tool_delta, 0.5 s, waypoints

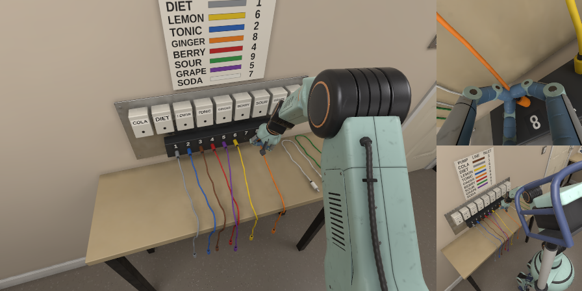R 184 606 639, -12 90 41, -58 -40 71, 0, tips 0 -1 132, 10 3 131, -7 5 132. Base. Camera 1515, 0 69 72, 100 0 0

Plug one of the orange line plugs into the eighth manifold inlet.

R498506502500499500518t500520482i476489477m523486475
